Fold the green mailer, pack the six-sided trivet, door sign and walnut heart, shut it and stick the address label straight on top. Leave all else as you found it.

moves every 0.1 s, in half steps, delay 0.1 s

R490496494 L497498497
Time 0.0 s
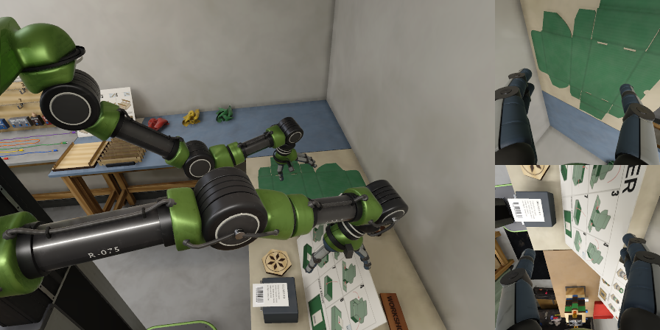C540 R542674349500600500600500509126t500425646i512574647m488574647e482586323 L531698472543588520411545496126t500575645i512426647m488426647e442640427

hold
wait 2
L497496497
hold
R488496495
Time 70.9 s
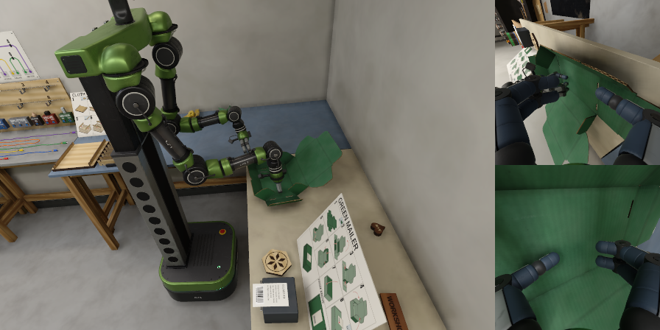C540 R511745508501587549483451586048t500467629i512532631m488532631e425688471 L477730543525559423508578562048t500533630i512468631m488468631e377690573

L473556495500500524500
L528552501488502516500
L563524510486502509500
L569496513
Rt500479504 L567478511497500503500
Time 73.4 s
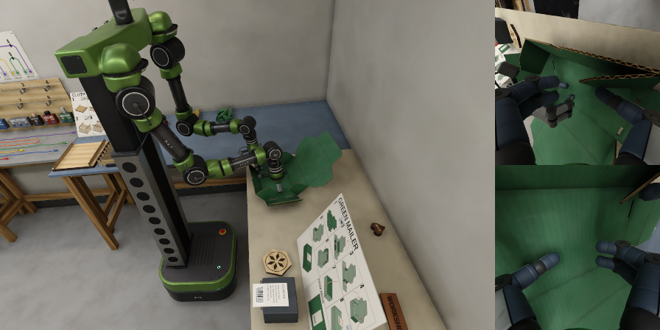C540 R511746508501587549483451586047t500467629i512532631m488532631e425688471 L492735521520570431498570571048t500533629i512468631m488468631e400692573

L514478578475502510500
L498492581483502507500t500501500
L486502576490500505500
L486504552
Rt500479504 L492504527499500502500
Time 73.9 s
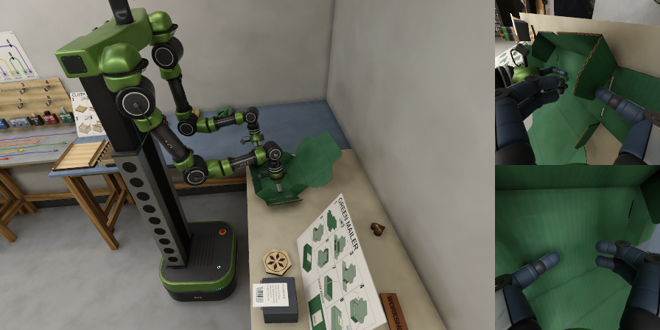C540 R511746508501587549483451586047t500467629i512532631m488532631e425688471 L493731537516560422495580560048t500533629i512468631m488468631e400692573

hold
L500502500
hold
hold
L498466517t500505509i500495508m500496508
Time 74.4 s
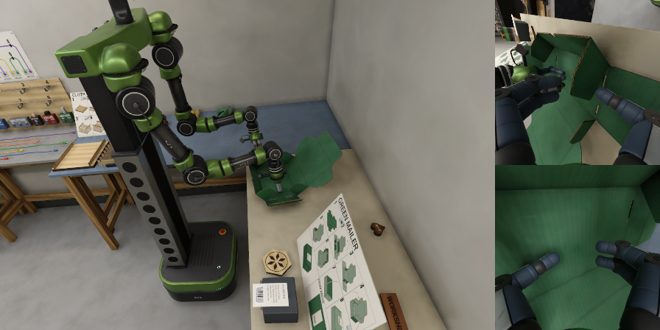C540 R511746508501587549483451586048t500467629i512532631m488532631e425688471 L492732539515560421495580560048t500533629i512468631m488468631e399692573

L501436533499498502500
L529432525491492508500m500497507
L558450503480486517500t500504504i500496504m500496505
L578468486472482523500i500497503
L582476479469478526500
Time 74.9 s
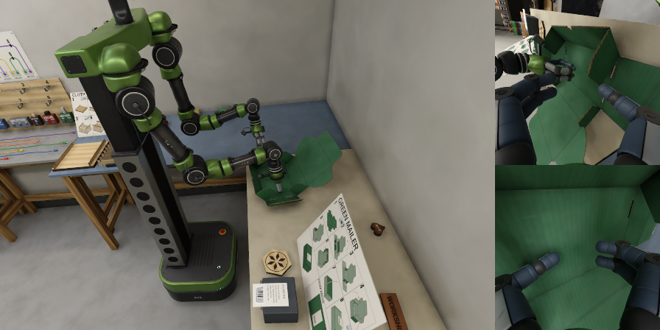C540 R511745508501587549483451586048t500467629i512532631m488532631e425688471 L497721542517555418488583554061t500540639i512461640m488462640e404692574

L578480478468478528500
L572480481469476529500
L568482483471478530500
L564484485472478529500
L560486486472478529500
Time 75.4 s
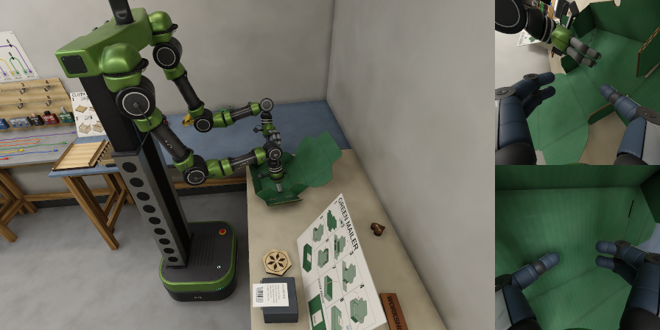C540 R511746508501587549483452586048t500467629i512532631m488532631e425688471 L512717538521540411463588530064t500541640i512460641m488460641e421690575

L556488488472478532500
L552488490472478532500
L548490491474478533500
Rt500479505 L543492493474478533500
L539494495474478533500
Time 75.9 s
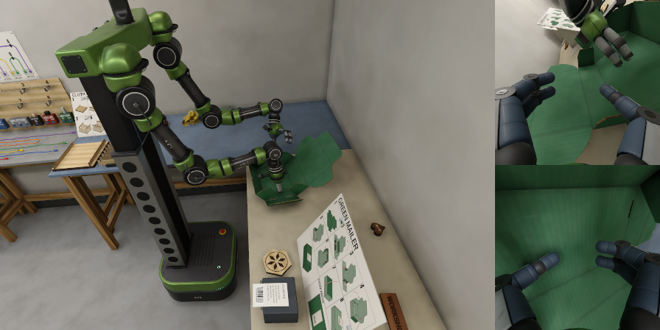C540 R511746508501587549483452586048t500467629i512532631m488532631e425688471 L524714536528527408441581506064t500541640i512460641m488460641e432686577

L537496495474480536500
L532498496474480536500
L527500497474482536500
L523502499474482536500
L518504500474482536500
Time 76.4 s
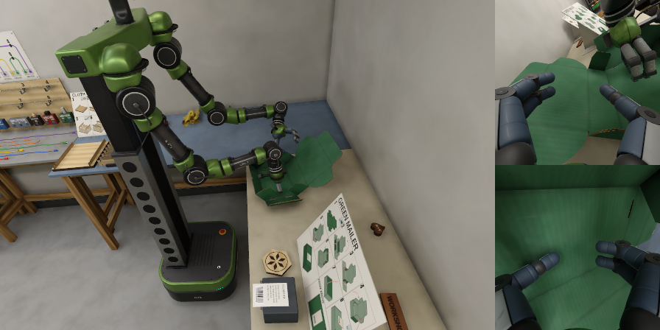C540 R511746508501587549483452586048t500467629i512532631m488532631e425688471 L531713536536517408424562482064t500541640i512460641m488460641e439683579

L514506502475482537500
L510508504475484537500
L506510502475484537500
L502514504475486537500
L496516505475486537500
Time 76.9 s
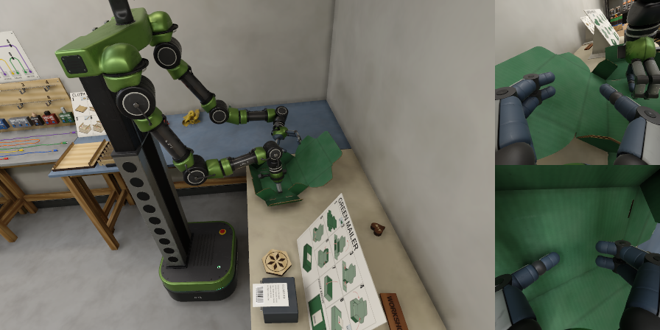C540 R511746508501587549483452586048t500467629i512532631m488532631e425688471 L533714537543510410414535463064t500541640i512460641m488460641e442682580

L492518506475486537500
L488520505475488537500
L481524507473488537500
L475526507474488536500
L479520506480492525500
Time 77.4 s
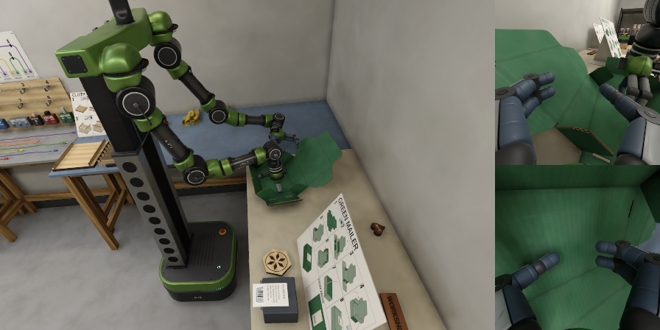C540 R511746508501587549483452586048t500467629i512532631m488532631e425688471 L531718538549506413413504451064t500541640i512460641m488460641e441682581

hold
hold
L500502497
hold
hold
L491522498499500504500
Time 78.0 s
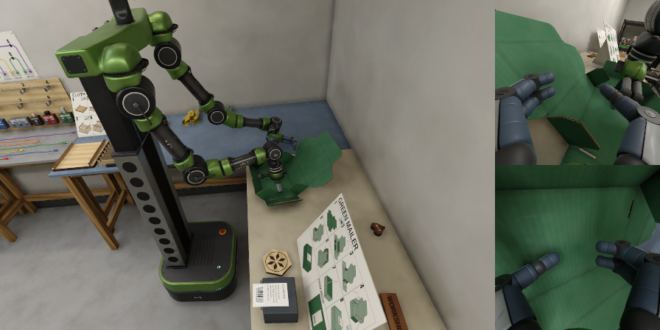C540 R511746508501587549483452586048t500467629i512532631m488532631e425688471 L529720539551505414414493449064t500541640i512460641m488460641e439683581

L481538497498500509500
L479542497498500509500
L481530497496500507500
L484520497498500506500
Rt500480505 L484512497498500506500
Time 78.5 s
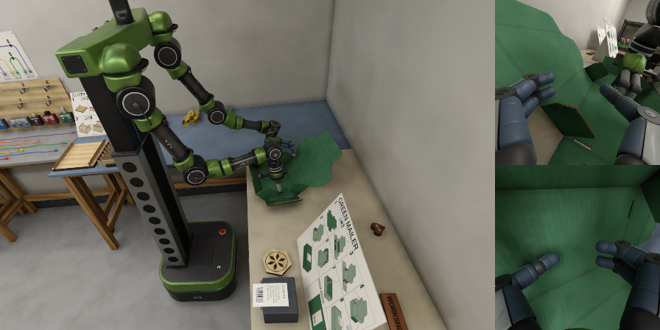C540 R511746508501587549483452586048t500467629i512532631m488532631e425688471 L526726539551505414415489449064t500541640i512460641m488460641e439683581

L480504496494500510500
L476494494492500515500
L468494494
L464496492496500507500
L463502491
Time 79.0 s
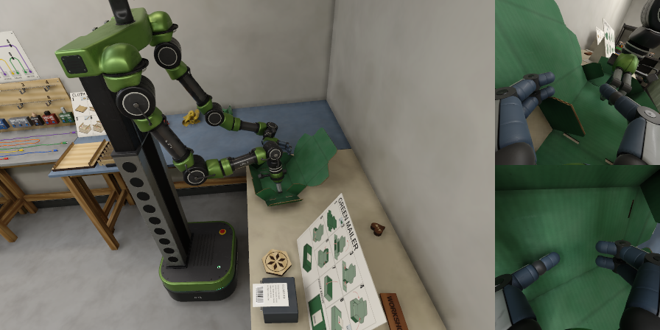C540 R511746508501587549483452586047t500467629i512532631m488532631e425688471 L522726538551505414416481449065t500541640i512460641m488459642e434685580

L463506491
Rt500479505 L463510491
L463514491
L463518491
L467520492m500499500
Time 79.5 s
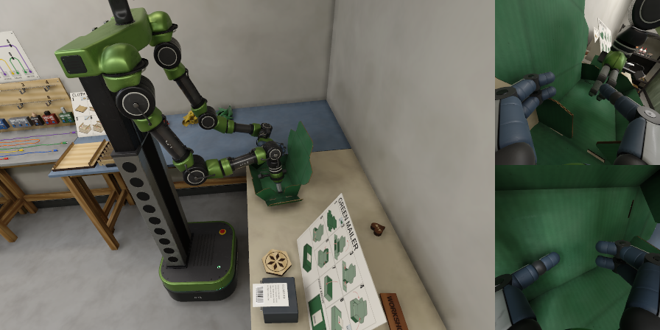C540 R511746508501587549483452586048t500467629i512532631m488532631e425688471 L514725537551505414416481449064t500541640i512460641m488462641e425688579

L477518493
R496516499 Lm500496500
R492486506504498501500 Lm500495500
R485454517503498500500t500480504
R476426521504498498500 Lm500495500
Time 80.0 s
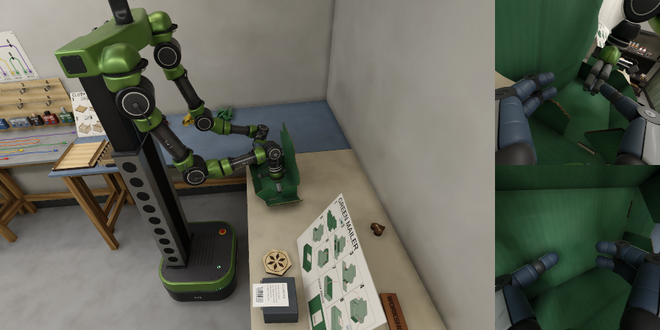C540 R511745508501587550482451586051t500464631i512532631m488532631e425688471 L510727536551504414416482449063t500541640i512460641m488463641e421690578

R466408526505500494500t500495500 Lm500494501
R442416529509498487500t500510496 Lm500493501
R421436532512498481500t500513495 Lm500492501
R406456532514498478500t500512496 Lm500492501
R397466529514498475500 Lm500492501
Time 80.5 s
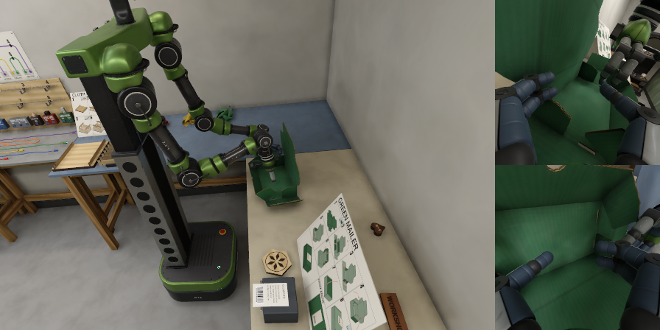C540 R502729514506585553478449584055t500460632i512532631m488532631e416690470 L510727536551505414416482449063t500541640i512460641m488463641e420690578

R393476528514498475500t500503499 Lm500491501
R391486524513496479500
R395508520510498485500
R403532513 Lm500491500
R432562507
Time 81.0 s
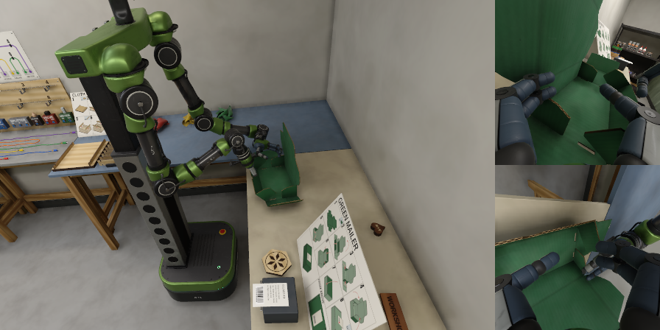C540 R481725519518578560469447579048t500467630i512532631m488532631e392692460 L510727536551505414416482449064t500541640i512460641m488461641e420690578

R466580505
R500566506
R524536506
R537506506
R540490506
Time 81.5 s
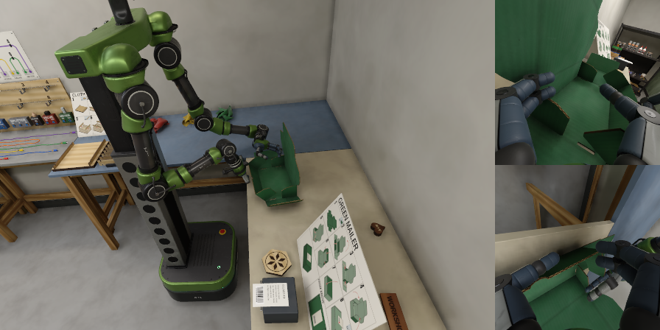C540 R474737521519577561468446578048t500467630i512532631m488532631e385691455 L510727536551505414416482449064t500541640i512460641m488460641e420690578

R540484506 L498514499503502500500m500491501
R541484504 L496518499505506494500
R543488506 L493520499508508488500
R543492506 L493520499509508484500
R530496505 L493522499513508479500
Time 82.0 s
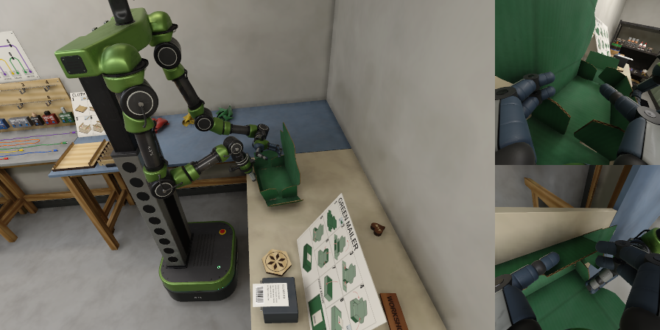C540 R482734522519577561468446578048t500467630i512532631m488532631e391692460 L509727536549505413414488451064t500541640i512460641m488460642e421690578

R517498502 L494522498514508475500
L494522495514506475500
R503496497 L497520495513504479500m500494500
R494476479 L497516495508502488500m500496500
R487454457499498504500
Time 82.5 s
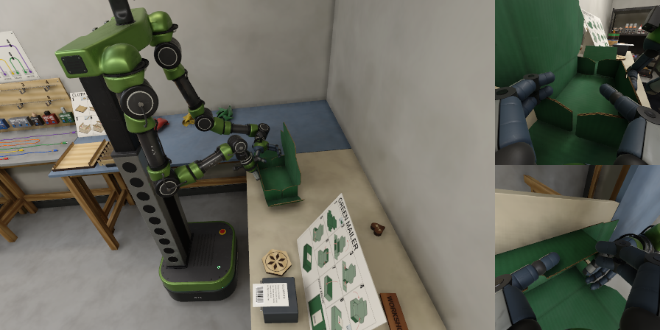C540 R486734522519577561468446578048t500467629i512532631m488532631e395692462 L508730535546505411412510454066t500541640i512460641m488455642e421690578

R497442434499500507500 L497516497501500496500m500501500
R513442418498500511500 Lm500502500
R527446412498500514500 Lm500503499
R530452414498500514500 Lm500504499
R523466438498500511500 Lm500504500
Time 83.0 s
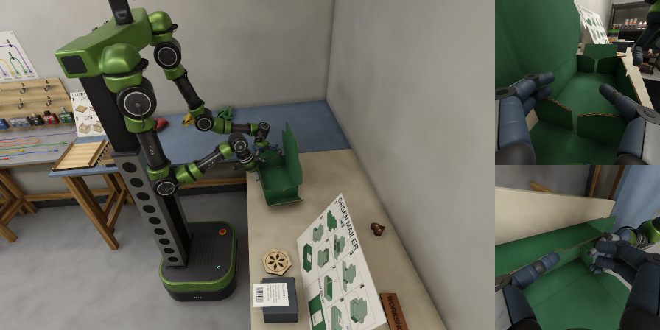C540 R487723510515578561471445578048t500467629i512532631m488532631e395692462 L508730535546507411411511455066t500541640i512460641m488455642e421690578

Lm500504500
Lt500501501m500504500
Lm500504500
Lm500504500
Lt500501500m500505500
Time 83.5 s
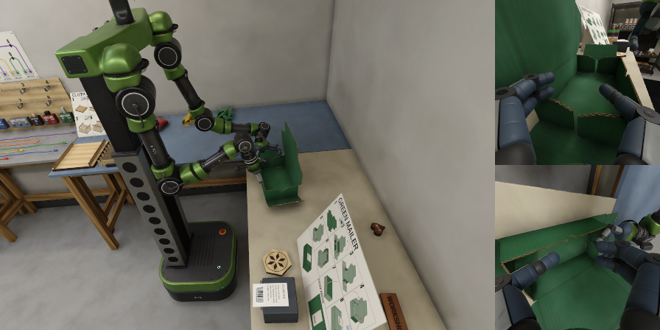C540 R489719502511579560474444579048t500467629i512532631m488532631e399692463 L508730535546507411411511455065t500541641i512460641m488458641e421690578

hold
hold
R503500500
Lt500501499m500505500
hold
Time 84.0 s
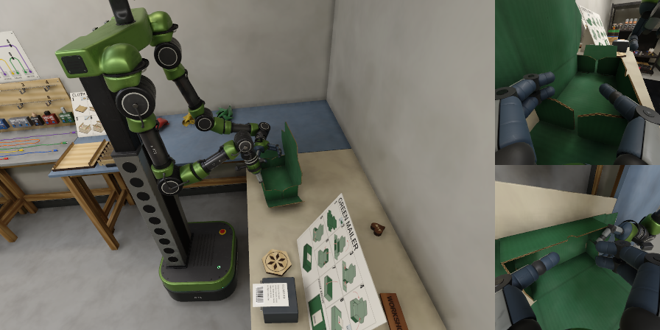C540 R490719502511579560474444579048t500467629i512532631m488532631e399692464 L508730535546507411411511455064t500541641i512460641m488459641e421690578

hold
hold
R497494455502498501500
R497490409503496503500
R500490375503496505500 L495514496
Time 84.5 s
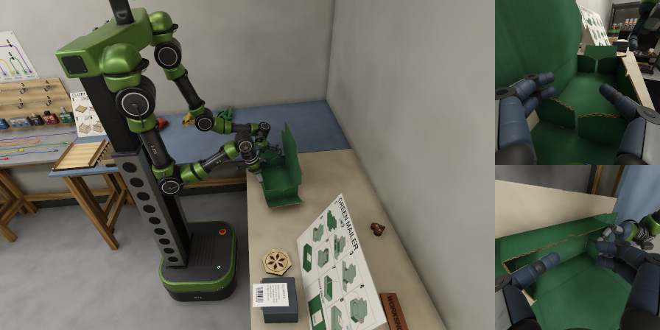C540 R490719500511579560474444579048t500467629i512532630m488532631e400692464 L508730535546507411411511455064t500541640i512460641m488460641e421690578

R507492365503496505500
R517498363505496504500
R527504364505496504500 L498514496
R537512367506496502500
R548518372506496502500 Lt500501501
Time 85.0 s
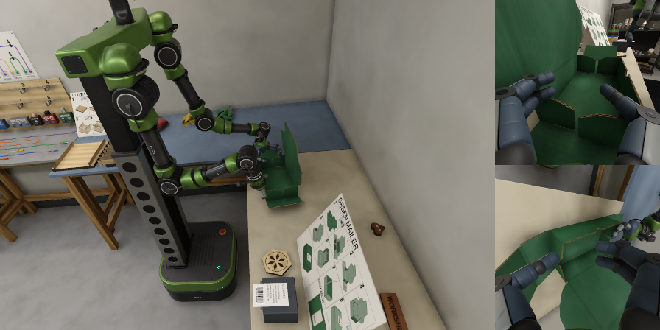C540 R492718474506577563473440576048t500467629i512532631m488532631e403692462 L509730535546507411411511455064t500541640i512460641m488460641e421690578

R562530381507498501500 Lm500503499
R575542393507498501500
R588554412508500499500
R598564434510500498500 Lt500499500
R604572464508502497500 Lm500502500
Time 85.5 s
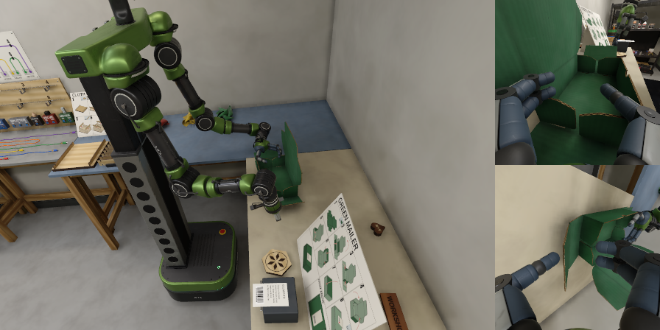C540 R506724450503573568472435571048t500467629i512532631m488532631e420689454 L509730535545507411411511455065t500543641i512460641m488461641e422689578

R601574488508502497500
R571554517517500499500 L494514498
R536530537528496501500 Lt500499499
R508510552537492503500 Lt500499499m500501500
R495502560541490504500i500502502
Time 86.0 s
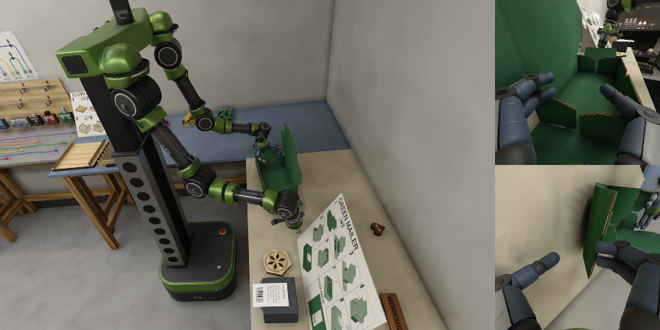C540 R523736447503564576471427562047t500467629i512531629m488532631e436683448 L509730535545507411411511456064t500541640i512460641m488461641e421689578

R493490563539490505500
R492482567534492503500 Lm500500501
R490474569530494502500
R490472569527494503500 Lt500500501
R490472569523494501500
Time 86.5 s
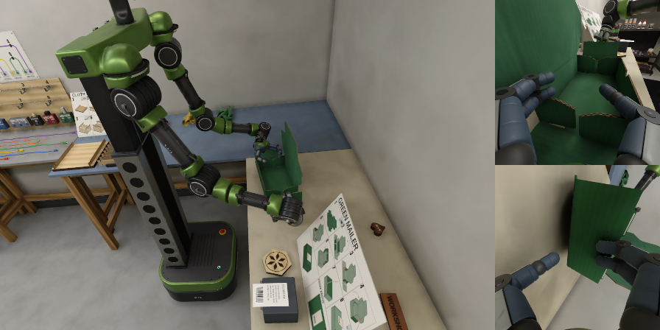C540 R522734460496542591471413539048t500467629i512533631m488532631e439681447 L509730535545507411411511456064t500541640i512460641m488460642e421690578

R490476569516496500500
R489480570503500500500
R487482569491502498500i500499500
R490486560477506496500 Lt500501500
R489488552466510494500i500499500 Lm500499500
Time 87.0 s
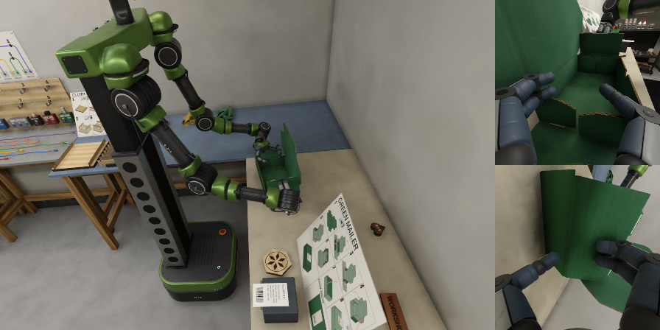C540 R520729475494535594470410531048t500467629i512533631m488532631e435684452 L509730535545507411411511456063t500541641i512460641m488461642e421690578

R491492543460512494500
R491496540456512493500 Lm500499499
R492498536456512493500 Lt500501499
R492502533456512493500i500501500
R492512527457512491500
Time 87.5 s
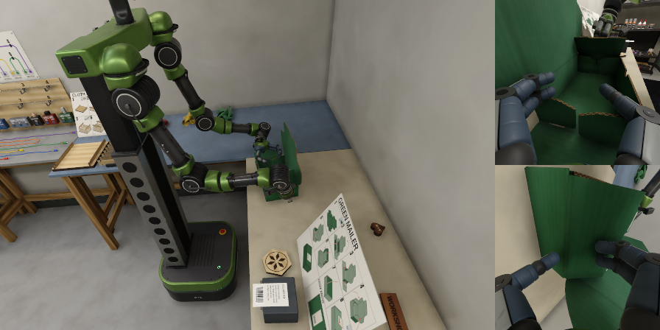C540 R518728484502559580470424557048t500467629i512531631m488532631e426688459 L509730535545507411411511456064t500541640i512460641m488460641e421690578

R494524522456512493500
R494528516456512493500i500502501
R495528512456512493500
R495524509454512492500 Lm500499501
R496524507454512492500
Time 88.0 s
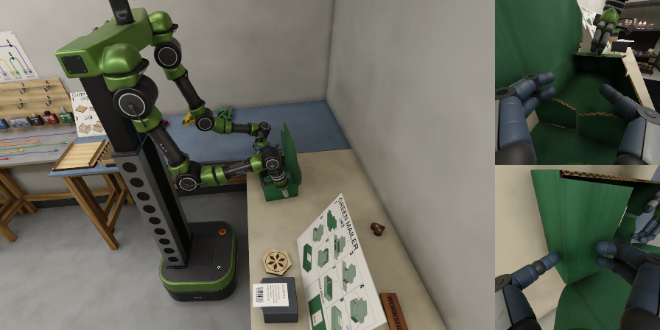C540 R517732487512581557472447580048t500467629i512531630m488532631e420690464 L509730535545507411411511456064t500541640i512460641m488460641e421690578

R495522506453512493500i500502501 Lt500502501
R496522505453512493500i500501501
R495522503453514493500
R496520502456512493500i500500501
R497514503470508495500
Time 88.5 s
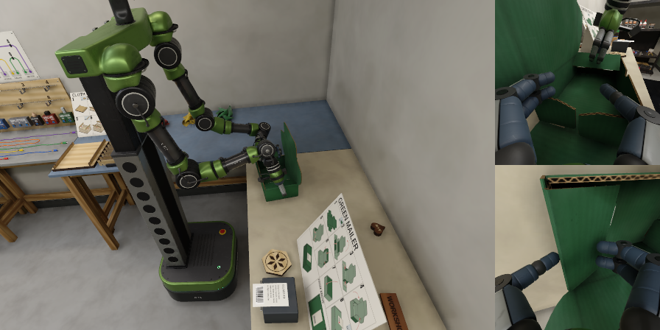C540 R516737488521594526478478595049t500467629i512533630m488532631e418690468 L509730535545507411411511455065t500542641i512460641m488460641e421690578

R499508502484504497500i500500501 Lt500500499
Ri500499501
hold
hold
R500506494m500496500
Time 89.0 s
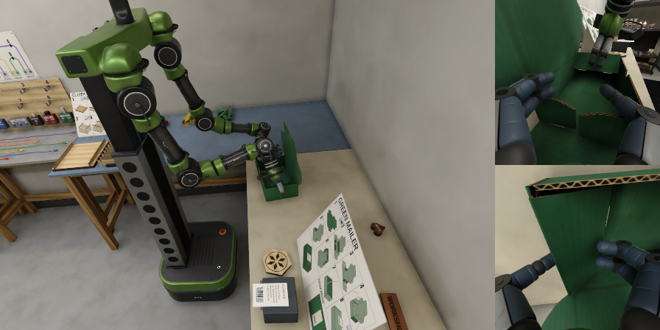C540 R516738488524596513481492598049t500467629i512533631m488532631e418690470 L509730535545507411411511455064t500541640i512460641m488460641e421690578

R499514492503500500500m500495500 Lt500500501
R499518489
R501520487m500492500
R501516490m500488500
R501514493i500499500m500488500
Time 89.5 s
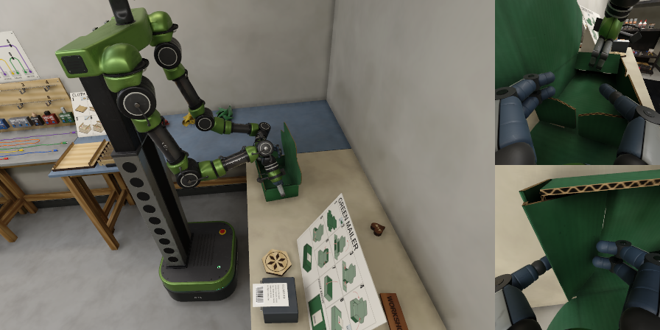C540 R516741486524596514481491598046t500467629i512533631m488527630e417690469 L509730535545507411411511455064t500541641i512460641m488460641e421690578

R501510493497500500500t500504499i500497499m500498499
R501508493m500501498
R501506493496500499500t500506499i500496499m500501498
R500506494496502499500i500496499m500498499 Lt500501499m500499500
R500508494
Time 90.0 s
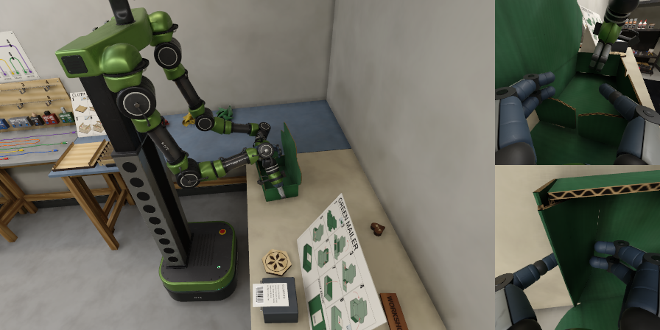C540 R516743485524596513481492598039t500471629i512530631m488524630e417690469 L509730535545507411411511455064t500541641i512460641m488460641e421690578

R501508493497502500500t500502499i500497499m500496499
R501508493497500500500t500502500
R501506493496500499500t500502500i500498500
R501506493496500499500t500502500i500498500m500496500
R501506493493502499500t500503499i500498500m500495499 Lt500502500
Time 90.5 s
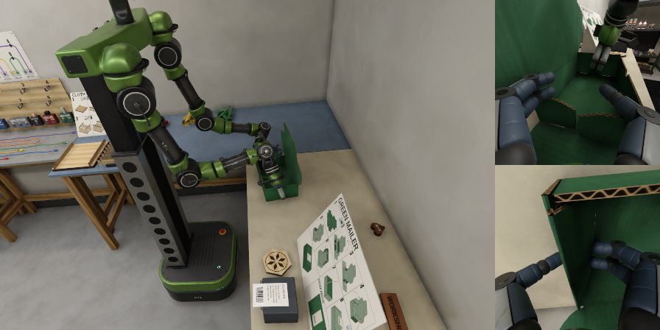C540 R516744484525596510482494598033t500474628i512526630m488523630e417690469 L509730535546507411411511455064t500541640i512460641m488460641e421690578

R501508493493502499500t500503499i500497499
R501508493491502498500t500503499m500494499
R501506493493502499500t500503499i500497499m500494499
Rm500494499 Lm500499499
Rt500502499i500497500m500494499
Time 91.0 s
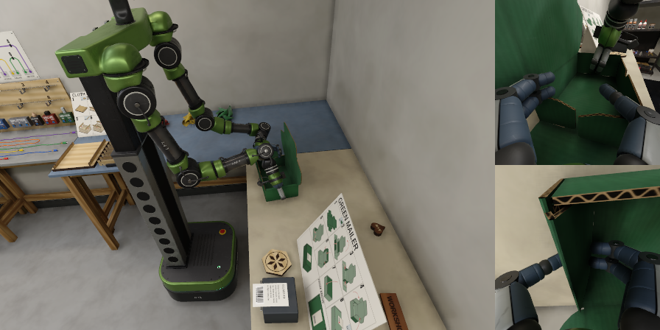C540 R517745483526596505483499599028t500478627i512524629m488522629e417690470 L509730535546507411411511455064t500541640i512460641m488460641e421690578

Rt500503499i500495499m500492498
Rt500504499i500495499m500491498 Lm500499500
Rt500504499i500494499m500491498 Lt500502501
Rt500504499i500494499m500490498 Lm500499501
Rt500504499i500493499m500490498
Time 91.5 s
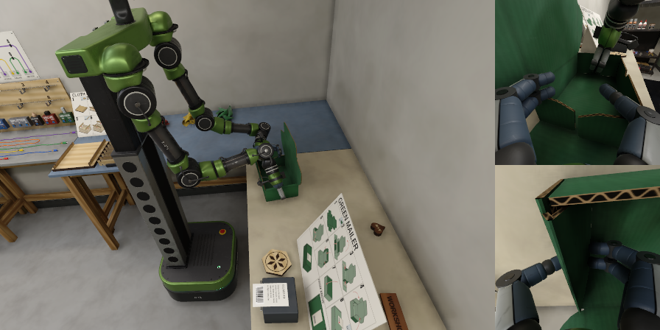C540 R516745483526597504483500599021t500483626i512522629m488520629e418690470 L509730535546507411411511455064t500541640i512460641m488460640e421690578

R501504493501500493500t500504499i500493498m500489497 Lt500501500
R502504494503500479500t500505498i500493497m500489496
R502504494506500466500t500505498i500492497m500488496
R504504495509502457500t500506498i500492497m500488495
R504504495508502454500m500488495
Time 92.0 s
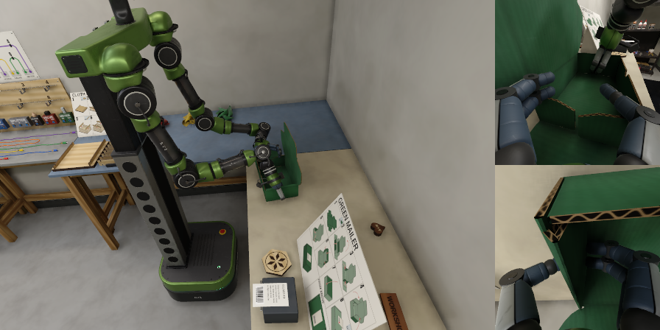C540 R517745483534594506483500599015t500486625i512518629m488517630e413691469 L509730535546507411411511455065t500542641i512460641m488460641e421690578

R505504497507500453500t500506498i500492498m500488495
R504506498506500460500t500507497i500492498m500487494 Lt500500499
R504510498i500492498
R504514498t500508497i500492498m500487494 Lm500500501
R504518498t500508496i500492498m500487493
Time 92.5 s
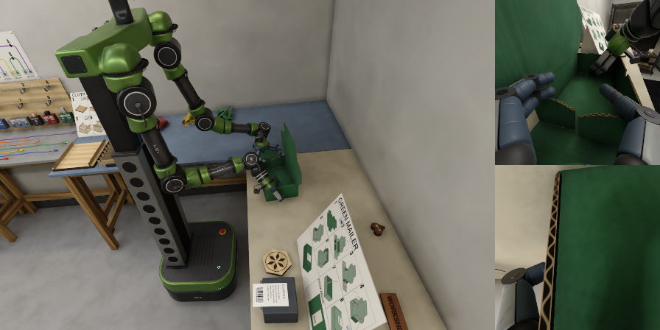C540 R518745483559580510483500599010t500488625i512515628m488513630e402692465 L509730535545507411411511455064t500540640i512460641m488460641e422689578

R503518500t500509496m500487493 Lt500502500
hold
R501516498
Lt500503500
Lm500500499
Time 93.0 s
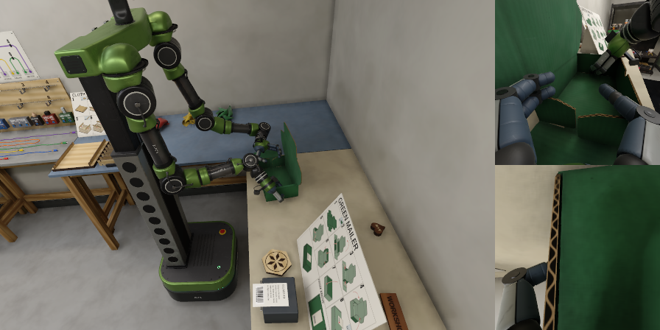C540 R518746483561579510484500599005t500489624i512512627m488511629e401692465 L508730535545507411411511456063t500540640i512460641m488460642e422689578

hold
Rt500506499i500497500
R502518501t500503501i500500502m500492496
R502522501t500501502i500501502m500493496
R502524501t500500502i500502502m500494497
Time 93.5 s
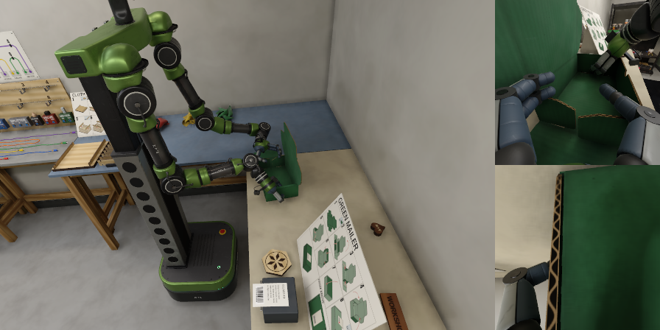C540 R518746483560579510484500599004t500489625i512511628m488510629e402692465 L509730535545507411411511455064t500541640i512460641m488460641e422689578

R502528501t500501500i500500499m500496499
R500530500t500502500m500495500
R501532498i500499500m500496500
R503530500t500502500 Lt500502501
Ri500500501
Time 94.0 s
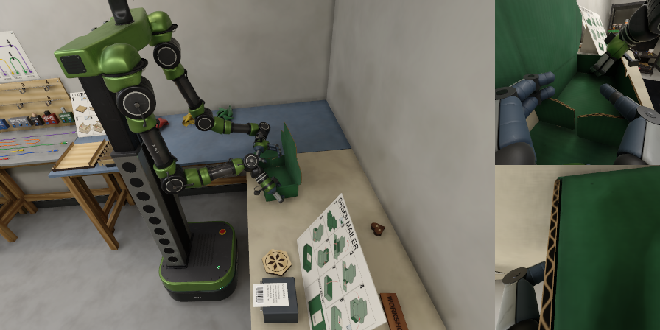C540 R518747483559580510483500599006t500487627i512512628m488509629e402692465 L508730535546507411411511455065t500542640i512460641m488459641e422689578

Lm500501501
Lt500501500
R504516498m500497499
R504504498
R504502498
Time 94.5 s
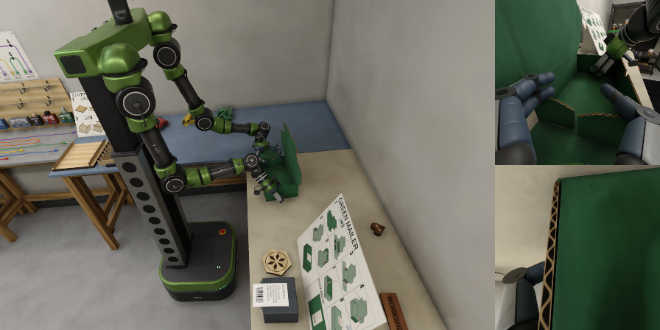C540 R518747483558581510483500599007t500487627i512511629m488509630e403692465 L508730535546507411411511455066t500542641i512460641m488459642e422689578

R503502500m500496499 Lt500500499
R503502500
Lm500501499
hold
hold
